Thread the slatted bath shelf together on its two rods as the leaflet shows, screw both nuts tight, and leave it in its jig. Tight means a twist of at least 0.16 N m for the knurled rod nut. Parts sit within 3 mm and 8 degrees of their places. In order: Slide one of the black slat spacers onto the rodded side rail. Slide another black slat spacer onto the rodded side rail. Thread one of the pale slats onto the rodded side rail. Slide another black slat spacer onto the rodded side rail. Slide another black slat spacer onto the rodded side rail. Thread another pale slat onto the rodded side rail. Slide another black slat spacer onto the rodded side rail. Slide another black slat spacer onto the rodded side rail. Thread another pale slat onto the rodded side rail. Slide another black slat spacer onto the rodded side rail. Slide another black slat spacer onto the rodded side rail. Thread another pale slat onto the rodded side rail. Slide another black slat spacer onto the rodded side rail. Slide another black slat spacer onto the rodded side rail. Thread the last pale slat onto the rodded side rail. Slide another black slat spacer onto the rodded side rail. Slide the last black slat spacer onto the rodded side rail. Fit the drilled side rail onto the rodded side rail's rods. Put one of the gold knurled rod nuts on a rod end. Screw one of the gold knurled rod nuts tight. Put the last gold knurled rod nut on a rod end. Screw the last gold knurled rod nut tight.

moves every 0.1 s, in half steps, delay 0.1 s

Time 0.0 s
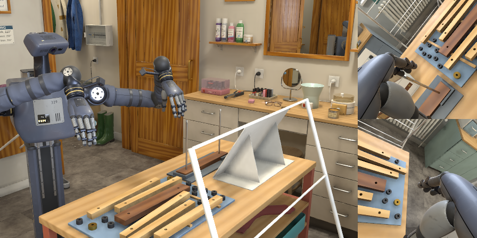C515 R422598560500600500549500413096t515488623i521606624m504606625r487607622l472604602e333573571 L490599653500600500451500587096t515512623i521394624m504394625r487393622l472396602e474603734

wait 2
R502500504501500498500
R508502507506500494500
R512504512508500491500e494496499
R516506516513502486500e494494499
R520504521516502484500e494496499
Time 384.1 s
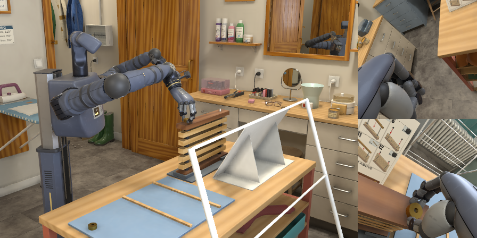C515 R508604642500600500552500415020t514529624i524564625m506564625r490542556l478542551e445554603 L494600791503600500402503518000t521456580i517453624m506456574r490460566l478461560e406584836

R500498500499558502500t500499500i500501500m500501500r500499500e509456563
R500498500500532500500t500498500i500502500m500502500r500499501
R500500500500512500500t501497500i500503500m500503500
R498500499t501496500i500504500m500504500
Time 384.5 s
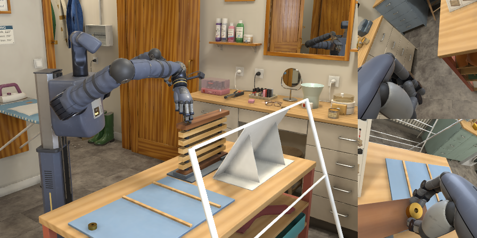C515 R508604642501600499519499402024t513527624i524565625m506567625r490542556l478542551e446549611 L494600791503600499402503518000t521456580i517453624m506456574r490460566l478461560e406584836

Rt501496500i500505500r500499502l500499501
Rr500499506l501498505
Ri499502500m500501500l500499504
Rl500499503
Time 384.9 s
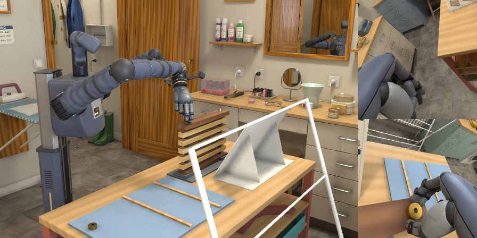C515 R508604642500600499519499402032t514523624i524570625m506570625r490540560l479540554e446549611 L494600791503600499402503518000t521456580i517453624m506456574r490460566l478461560e406584836

R500500500502492501500r500500502l500500502e490486501
R500500500502474501500r500500502e478474494
R498498499500450500500l500500502
R498498499500426500500r500500502
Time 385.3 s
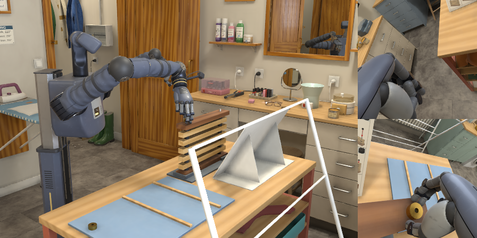C515 R508604643500600500537500407033t514522624i523571625m506571625r490540564l478540557e443546609 L494600791503600499402503518000t521456580i517453624m506456574r490460566l478461560e406584836

R499500497500408500500r500500502l500500502
R499500497501394498500
R498500499501388498500
R498500499500388500500e449544417
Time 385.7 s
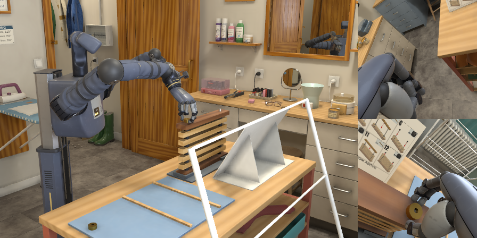C515 R508604642500600500585500448033t514522624i523571625m506571625r490540566l478540559e433551591 L494600791503600499402503518000t521456580i517453624m506456574r490460566l478461560e406584836

R498500499500390500500l501499501
R500500500501398498500
R501500498503404499500
R502500497502406501500
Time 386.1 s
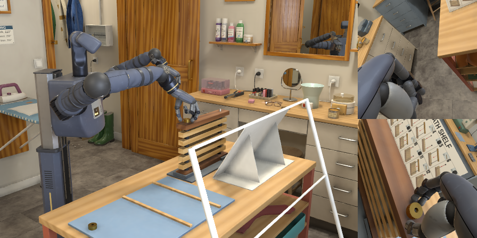C515 R508604642500600499597500522033t514522624i523571625m506571625r490540566l479539560e427562579 L494600791503600499402503518000t521456580i517453624m506456574r490460566l478461560e406584836

R504500498502406501500e519570488
R503500499500404500500e540588503
R501502498500398500500e554578522
R501502498502394501500t501504500i500495500m500495500
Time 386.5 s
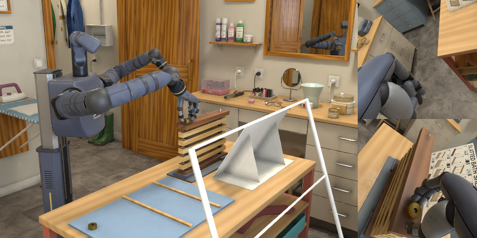C515 R508604642500600499560501580033t514522624i523571625m506571625r490540566l479539560e434577580 L494600791503600500402503518000t521456580i517453624m506456574r490460566l478461560e406585836

R502502501502396501500
R501500503500408500500t500504500i500495500m500495500
R499500502500428500500t500503500i500501500m500495500
R497500501500450500500t500503500
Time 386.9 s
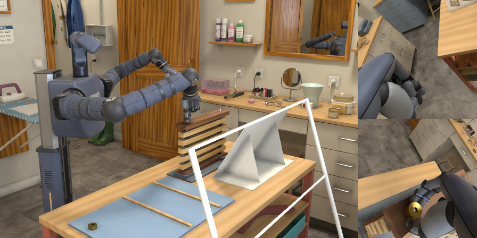C515 R508604642500600500494500600024t515526624i523566625m506566625r490540566l479539560e446581591 L494600791503600500402503518000t521456580i517453624m506456574r490460566l478461560e406585836

R498500499498476499500t500501500i500499500m500499500
R498500499498498499500t500505499i500495500m500498499r500500499l500501499
R499498497499522502500t501510498i500493499m500496498r500500497l500500497e485494482
R499500497499546502500t501512497i499494498m500495497l501500497
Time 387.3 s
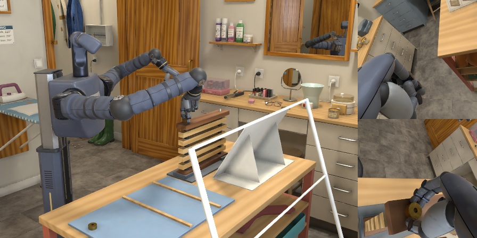C515 R508604642500600500481500598023t515527624i524565626m506564626r490540565l479539559e447580592 L494600791503600499402503518000t521456580i517453624m506456574r490460566l478461560e406585836

R498500499500570500500t502512497i499494498m500494497r500500497l501500497
R498500499501588498500r500500497l501501497
R498498499501600498500e438484443
R498498499500604500500r500500497l500500498
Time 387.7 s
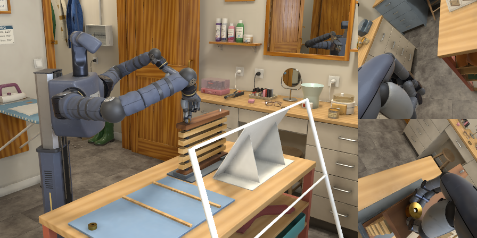C515 R508604642500600500534500594021t515529624i524565625m506564625r491540561l479540555e436579581 L494600791503600499402503518000t521456580i517453624m506456574r490460566l478461560e406584836

R497498501500602500500r500500497l500500498
R499498502501600498500e470462487
R499498502501600498500r499501498l500501498
R499498502501602498500
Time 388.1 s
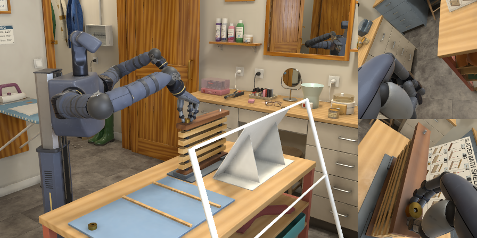C515 R508604642499600500588501547021t515529624i524565625m506564625r491540558l479540553e430572578 L494601791503600500402503518000t521456580i517453624m506456574r490460566l478461560e406585836

R499498502500604500500
R501498503500610500500r500501498l500501499e538450550
R501498503498616499500
R501498503498618499500
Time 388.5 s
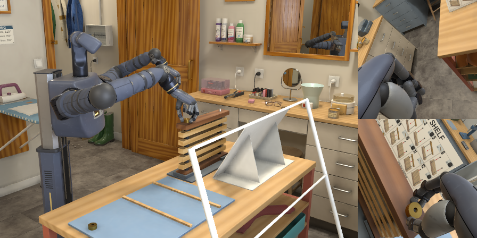C515 R508604642499600501596501471021t515529624i524565625m506564625r490541557l479541551e436563587 L494600791503600500402503518000t521456580i517453624m506456574r490460566l478461560e406584836

R501500503498616499500r500502499e557458589
R501500503497606501500e540438595
R501498503497590501500t502507498i499496499m500496499r500501500e525432593
R501498503498570499500t501501500i500499500m500499500r500499500e513446577
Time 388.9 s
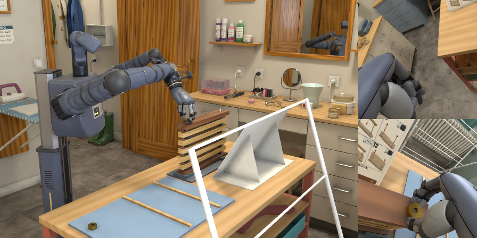C515 R508605642500600500547500412021t514529624i524565625m506564625r490543556l478541551e445552605 L494600791503600500402503518000t521456580i517453624m506456574r490460566l478461560e406584836

R502498501500548500500t500499500i500501500m500501500e507464555
R500498500500524500500t500497500i500503500m500502500r500499500
Rt501497500i500504500m500503500
R500500500t501497500i500504500m500503500
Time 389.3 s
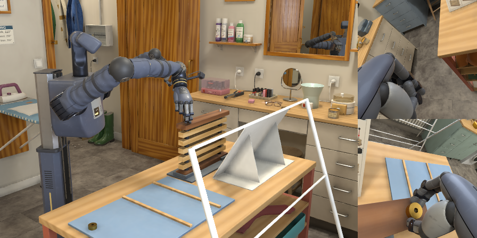C515 R508604642501600500519500402026t514526624i524567625m506567625r490542556l478541551e446547611 L494600791503600500402503518000t521456580i517453624m506456574r490460566l478461560e406584836

Rr500500501
Rm500502500r500498503l501498503
Rt500499500r500499506l500498505
R500500500500494500500m500501500r500499504l500499504
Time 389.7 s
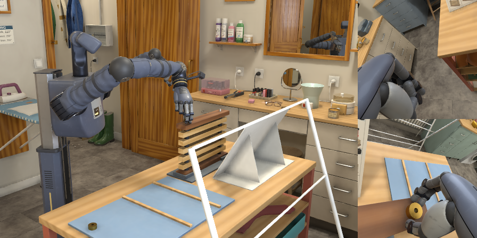C515 R508604642500600500519500402031t515524624i524570625m506570625r490541558l479540553e446547612 L494600791503600499402503518000t521456580i517453624m506456574r490460566l478461560e406584836

R500500500500476500500l500500502
R498498499500454500500r500500502l500500502
R499498497500430500500e467496446
R499500497500410500500r500500502
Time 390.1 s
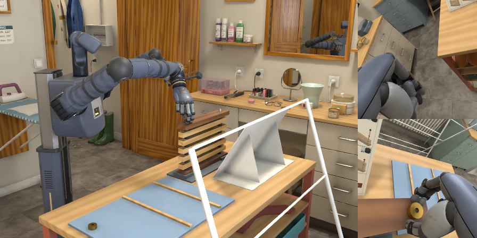C515 R508604643500600500542500409032t515523624i524570625m506570625r490540562l478540556e442547605 L494600791503600499402503518000t521456580i517453624m506456574r490460566l478461560e406584836

R498500499500394500500r500500502l500500502
R498500499500388500500r500500502e444532409
R499500497500386500500r500500502
R498500499500390500500r500500502l501500501
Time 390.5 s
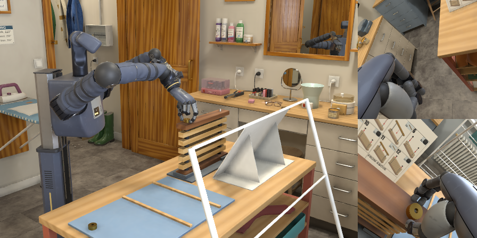C515 R508604642500600499593500464032t515523624i524570625m506570625r490540565l478539559e431553587 L494600791503600499402503518000t521456580i517453624m506456574r490460566l478461560e406584836

R499500497503398499500e465552445
R501500498503404499500
R501500498503406499500
R503500499500406500500e518572485
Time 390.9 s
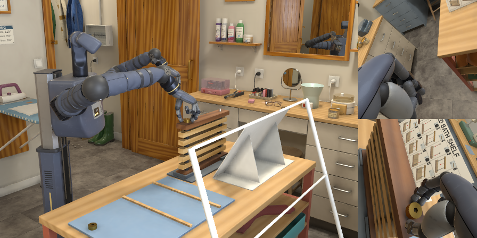C515 R508604642500600499593500537032t515523624i524570625m506570625r490540566l479539559e427564578 L494600791503600499402503518000t521456580i517453624m506456574r490460566l478461560e406585836

R503500499500404500500e541592501
R501502498502398501500e557590522
R501502498502394501500t500504500i500495500m500495500 Le498496499
R500502500500396500500
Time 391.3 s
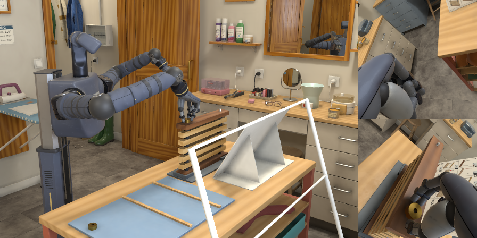C515 R508604642500600500545500589032t515523624i524570625m506570625r490540566l479539559e437580582 L494600791503600500402503518000t521456580i517453624m506456574r490460566l478461560e406585836

R499500502500406500500t500504500i500495500m500495500
R499500502500426500500t500503500i500499500m500495500
R500500500500448500500t500503501i500501500m500499500
R500500500497472501500t500502499i500498499m500499499
